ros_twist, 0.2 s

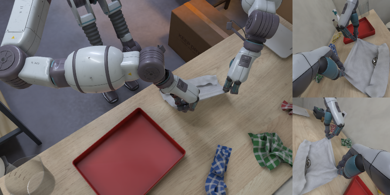R 780 -106 962, 1 0 -100, 82 57 1, 0, tips 23 50 153, 32 65 155, 7 55 151. L 821 96 961, 1 0 -100, -54 84 0, 0, tips 22 -53 153, 30 -69 155, 4 -59 154. Base. Camera 1067 -472 1790, -41 29 -87, 58 81 0

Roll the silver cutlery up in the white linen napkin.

right_twist: {linear: {x: -0.081, y: 0.015, z: 0.056}, angular: {x: -0.01, y: -0.03, z: 0.02}}
right_gripper: {position: 0.000}
right_thumb: {thumb_x: 0.000, thumb_y: 0.000, thumb_z: 0.000}
right_index: {index_x: 0.000, index_y: 0.000, index_z: 0.000}
right_middle: {middle_x: 0.000, middle_y: 0.000, middle_z: 0.000}
left_twist: {linear: {x: -0.081, y: 0.014, z: 0.058}, angular: {x: -0.01, y: -0.04, z: 0.00}}
left_gripper: {position: 0.000}
left_thumb: {thumb_x: 0.000, thumb_y: 0.000, thumb_z: 0.000}
left_index: {index_x: 0.000, index_y: 0.000, index_z: 0.000}
left_middle: {middle_x: 0.000, middle_y: 0.000, middle_z: 0.000}
cmd_vel: {linear: {x: 0.000, y: 0.000}, angular: {z: 0.00}}
